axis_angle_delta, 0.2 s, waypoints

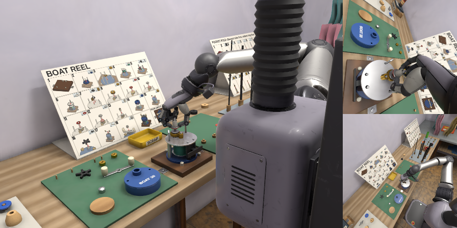R 410 -131 94, 0 -1 -100, 73 68 -1, 9, tips 14 24 90, 15 54 91, 6 37 54, -9 36 48. Base. Camera -158 409 429, 69 -64 -35, -69 -72 -5

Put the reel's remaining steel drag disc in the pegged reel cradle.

position: 0.0 0.1 1.4; rotation: -0.12 -0.74 -0.66 0.4; gripper: 0.0; thumb: 0.1 0.3 -0.1; index: 0.0 -0.3 -0.1; middle: 0.0 0.0 0.0; ring: 0.0 0.0 0.1
base: 0.0 0.0 0.0
